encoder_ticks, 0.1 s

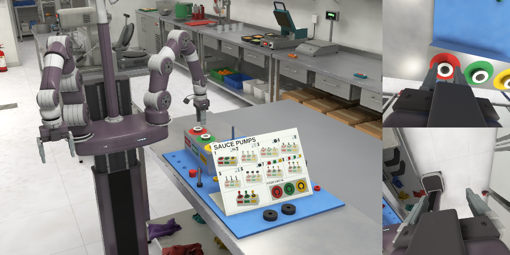R joints 22 8 3 116 0 53 -22, 359 -313 345, 0 0 -100, 0 -100 0, 94. L joints 116 13 28 114 0 23 -27, -76 469 188, 0 1 -100, 100 -3 -1, 41. Torso joints 874. Base. Camera 1902 -414 1023, -86 36 -37, 40 92 -4
2303,2138,2081,3366,2048,2657,1793,94,3365,2201,2371,3349,2046,2314,1736,41,874,0,0,2048

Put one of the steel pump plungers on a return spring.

2302,2137,2081,3366,2048,2657,1794,94,3330,2273,2334,3248,2047,2380,1769,42,874,0,0,2048
